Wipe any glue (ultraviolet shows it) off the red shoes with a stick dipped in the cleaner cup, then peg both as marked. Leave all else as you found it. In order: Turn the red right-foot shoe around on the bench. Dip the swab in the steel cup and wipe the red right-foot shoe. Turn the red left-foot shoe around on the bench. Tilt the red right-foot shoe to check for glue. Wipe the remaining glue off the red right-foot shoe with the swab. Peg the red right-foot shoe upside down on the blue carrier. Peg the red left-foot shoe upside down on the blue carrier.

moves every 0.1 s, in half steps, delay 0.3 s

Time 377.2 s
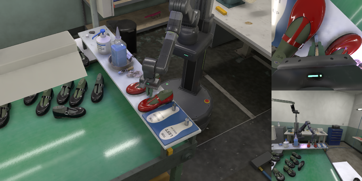C543 R516808557502600504408500538009e557691614

R512500504
R510500502
R510498502
R510498502
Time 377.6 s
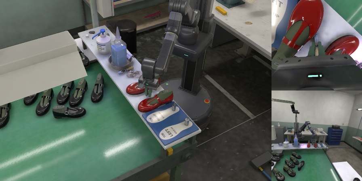C543 R517808557501600503408500538009e557691614

R512498504
R512498504
R512498504
R510500502
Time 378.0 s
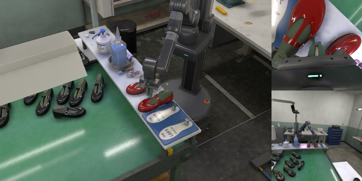C543 R519808558501600503408500538009e558690615

R512500501
R512500501
R513498502
R513498502
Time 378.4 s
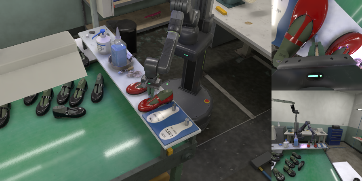C543 R520808559501600504408500539009e559689615

R512498501
R510498502
R512498501
R513498502
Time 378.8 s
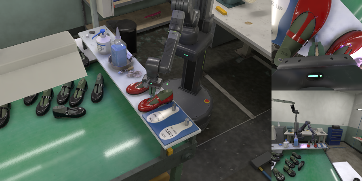C543 R523808559501600504408500538009e560688615

R513498502
R512498501
R512498501
R512498501
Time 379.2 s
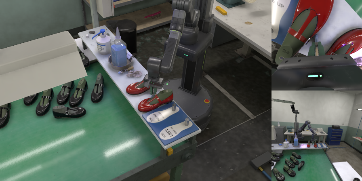C543 R524808560501600504408500539009e561687616

R512498501
R512498501
R513500502
R514500500
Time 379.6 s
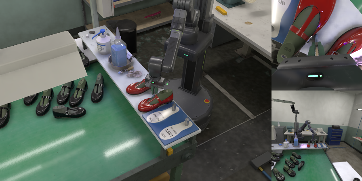C543 R526808560501600504408499539009e562687616

R513498499
R513498499
R513498499
R513498499
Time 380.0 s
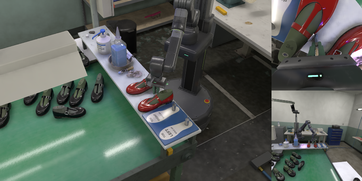C543 R528808561501600504408499539009e564686616

R513498499
R513498499
R513498499
R513498499
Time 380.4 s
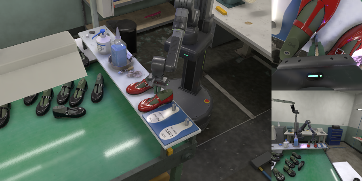C543 R530808561501600504408499539009e565685616

R512496501
R512496501
R512496501
R510498500
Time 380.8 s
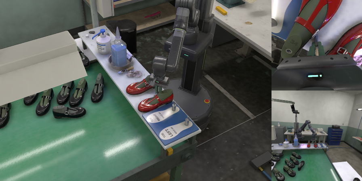C543 R532808562501600504408499539009e566685617

hold
hold
hold
R494502501
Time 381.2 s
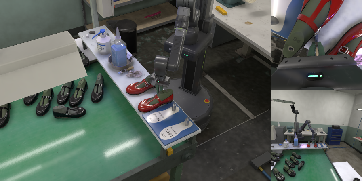C543 R533807562501600504408500539009e566684617

R479504502
R441506493
R411504481
R421502476
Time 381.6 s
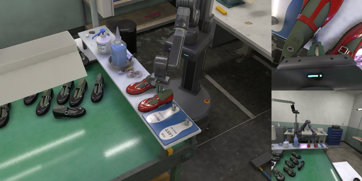C543 R531808562501600503407500538009e565685617

R453500479
R485498490
R504498498
R510498502
